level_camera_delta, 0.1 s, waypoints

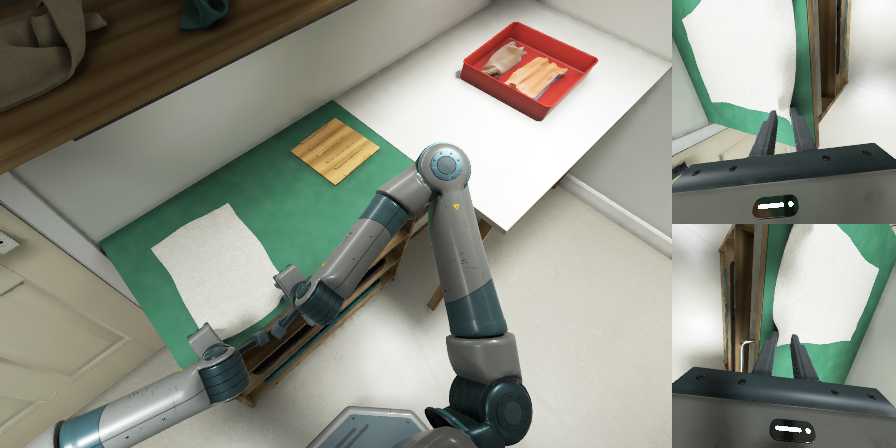R -126 874 346, -38 83 42, -56 -56 61, 25. L -282 874 218, -38 83 41, 55 56 -61, 25. Base. Camera 903, 0 85 52, 100 0 0

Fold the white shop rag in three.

R507499493493500493504 L507500493493500493504 B500500500
